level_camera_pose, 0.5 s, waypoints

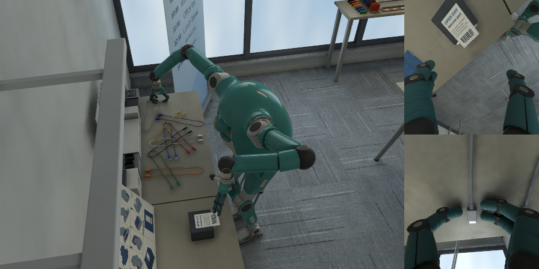R -367 1562 1992, 2 100 8, -100 2 1, 29, tips 0 -24 129, 12 22 129, -12 22 130. L 44 1317 962, -1 100 -1, 60 1 80, 126, tips 0 75 145, 12 -74 147, -12 -74 147. Base. Camera 2312, -3 69 73, 100 5 0
R408891748502600508400502501029t500500500i500500500m500500500 L511829491499600499560501580126t500500500i500500500m500500500 B500500500

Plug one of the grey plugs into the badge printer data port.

R409891748503600508400503501018t500506500i500495501m500495500 L511829491499600499559501581126
